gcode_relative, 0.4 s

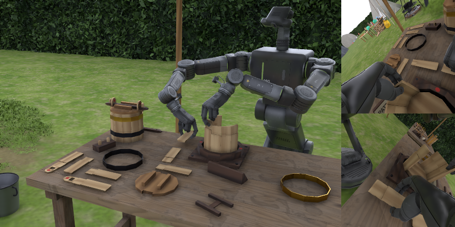R 515 -254 45, 0 0 -100, -21 98 0, 38, tips 15 19 124, 24 72 125, 6 72 125, -10 40 59, -21 40 54. L 600 -79 171, 5 -4 -100, -94 32 -6, 4, tips 15 -37 125, 24 -56 125, 6 -55 125, -10 -43 56, -22 -42 51. Base. Camera 1741 614 638, -75 -59 -31, -62 78 0

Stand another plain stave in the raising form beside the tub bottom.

T1 G91 G1 X0.6 Y1.8 Z3.1 A-1.0 B1.1 C-3.5 S23.3
T1 M100 (ring) 0.1 0.7 -1.3
T1 M100 (little) -0.4 1.1 -2.1
T2 G91 G1 X0.3 Y-0.8 Z-6.5 A0.0 B0.0 C0.3 S0.0
